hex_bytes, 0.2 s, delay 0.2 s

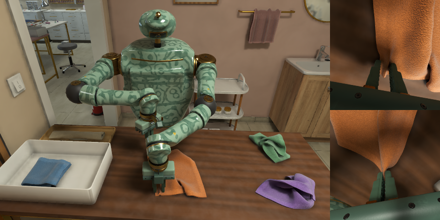R -70 606 751, 0 100 0, -68 0 -73, 4. L -23 670 544, 0 100 0, 100 0 4, 19. Base. Camera 686, 0 51 86, 100 0 0

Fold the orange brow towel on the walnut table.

800800800800800800FC98088107FA800800800EC6800800800
